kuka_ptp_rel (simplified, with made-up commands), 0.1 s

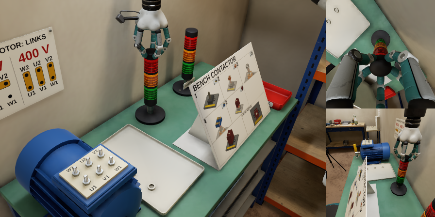R joints 1 59 49 0 72 94, 781 -10 281, 0 0 -100, -8 -100 0, 42, tips 0 -27 146, 26 -8 146, 17 24 146, -18 24 146, -28 -8 145. Torso joints 806. Camera 191 695 737, 48 -64 -61, -78 -62 4

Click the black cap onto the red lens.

PTP_REL {A1 0.00, A2 -0.10, A3 0.18, A4 0.00, A5 -0.09, A6 0.00}
GRIP(41.0)
SET_index({index_x 2.1, index_y 0.0, index_z 0.2})
SET_middle({middle_x 0.9, middle_y 0.3, middle_z -0.8})
SET_ring({ring_x 0.5, ring_y 1.3, ring_z 0.4})
